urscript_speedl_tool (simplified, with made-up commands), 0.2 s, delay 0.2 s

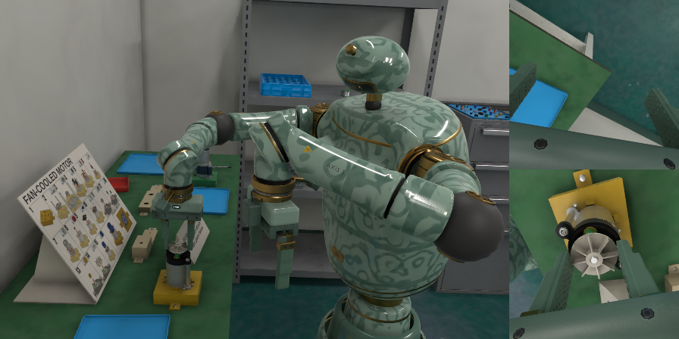R -155 536 964, 0 100 0, -100 0 1, 45. L 42 402 675, 0 100 0, 34 0 -94, 110. Base. Camera 672, 2 33 94, 100 -5 0

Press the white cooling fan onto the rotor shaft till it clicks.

right: speedl(in_tool([-0.004, -0.005, 0.000, 0.00, 0.00, 0.00]), a=5)
right: rq_move(174)
left: speedl(in_tool([0.000, 0.000, 0.000, 0.00, 0.00, 0.00]), a=5)
left: rq_move(0)
set_base([0.000, 0.000, 0.00])
